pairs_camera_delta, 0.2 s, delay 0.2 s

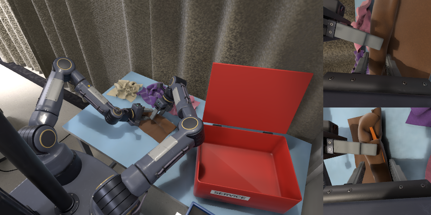R -29 46 1112, -48 71 51, 61 -15 78, 55. L -66 36 1126, 72 -2 70, -34 86 37, 36. Base. Camera 868, 0 -70 -72

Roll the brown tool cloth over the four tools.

R: position x=-2 y=+3 z=+2 grip=-4 | L: position x=+0 y=+0 z=+0 rotation rx=+0.1 ry=+0.1 rz=-0.1 grip=-2 | base forward=+0 left=+0 turn_left=+0.0
